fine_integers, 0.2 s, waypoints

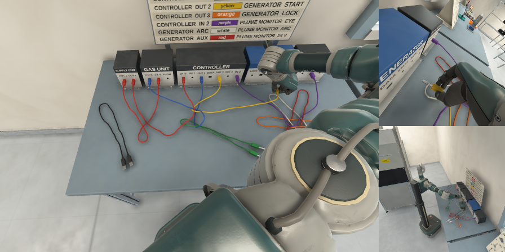R 275 -652 864, 8 -11 -99, -57 -82 5, 9, tips 15 34 124, 23 58 126, 6 58 125, -10 43 56, -22 42 51. Base. Head -37 60. Camera 103 -47 1440, 39 -30 -87, -61 -79 0
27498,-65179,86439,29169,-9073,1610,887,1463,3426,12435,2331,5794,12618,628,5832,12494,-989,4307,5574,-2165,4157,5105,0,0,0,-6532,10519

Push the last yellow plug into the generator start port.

29905,-66743,86051,29209,-9068,1179,0,1656,5226,11827,2189,4859,12253,584,5116,12182,-1003,4336,5555,-2125,4156,5102,6,-5,1,-6515,10514
